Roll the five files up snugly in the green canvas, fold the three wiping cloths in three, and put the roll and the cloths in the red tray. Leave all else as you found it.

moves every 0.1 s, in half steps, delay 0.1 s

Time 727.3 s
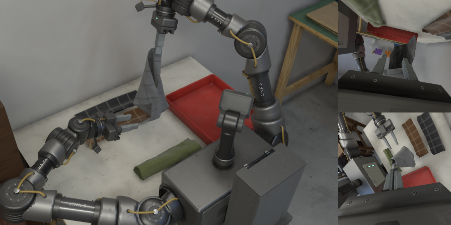C544 R497705537484593467469527591002e571680525 L478764515581528552446500584043e403745414

hold
hold
hold
hold
hold
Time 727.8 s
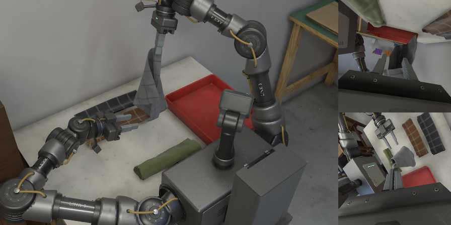C544 R497705537484593467469527591002e571680525 L478764515581528552446500584043e403745414

hold
hold
hold
hold
hold
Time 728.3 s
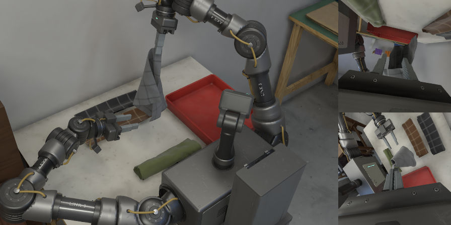C544 R497705537484593467469527591002e571680525 L478764515581528552446500584043e403745414

hold
hold
hold
hold
hold
